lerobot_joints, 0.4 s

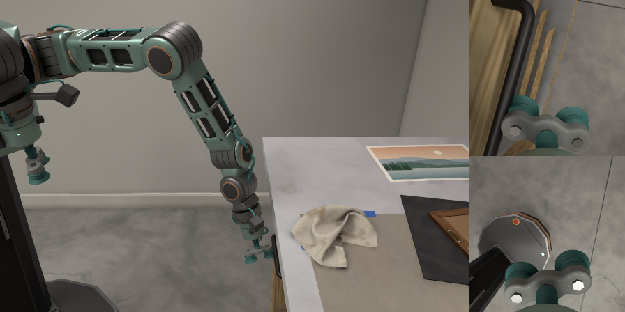R joints 140 5 58 102 41 -43 130, 459 19 1086, -1 15 -99, 91 -40 -7, 40. L joints 104 14 -15 86 -17 5 122, 602 412 733, 39 0 -92, -65 -71 -28, 40. Torso joints 656. Camera 1083 -172 1426, -61 63 -48, 71 70 0
{"right_j1.pos": 140.4, "right_j2.pos": 4.9, "right_j3.pos": 57.9, "right_j4.pos": 102.5, "right_j5.pos": 40.6, "right_j6.pos": -42.5, "right_j7.pos": 130.0, "right_grip.pos": 100, "left_j1.pos": 104.2, "left_j2.pos": 13.8, "left_j3.pos": -14.8, "left_j4.pos": 85.9, "left_j5.pos": -16.7, "left_j6.pos": 4.8, "left_j7.pos": 122.3, "left_grip.pos": 100, "t1.pos": 656.4}

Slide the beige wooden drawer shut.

{"right_j1.pos": 140.4, "right_j2.pos": 4.9, "right_j3.pos": 57.9, "right_j4.pos": 102.5, "right_j5.pos": 40.6, "right_j6.pos": -42.5, "right_j7.pos": 129.9, "right_grip.pos": 100, "left_j1.pos": 105.1, "left_j2.pos": 13.2, "left_j3.pos": -14.6, "left_j4.pos": 88.5, "left_j5.pos": -16.3, "left_j6.pos": 6.7, "left_j7.pos": 122.1, "left_grip.pos": 100, "t1.pos": 656.5}
